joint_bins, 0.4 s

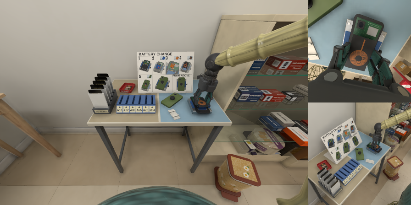R joints 162 38 9 118 -48 -57 35, 614 -363 63, 0 0 -100, -11 -99 0, 58. Torso joints 457. Base. Camera 135 -11 467, 77 -10 -63, -12 -99 0

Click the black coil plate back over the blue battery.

126 128 127 128 128 130 129 103 128 128 128 128
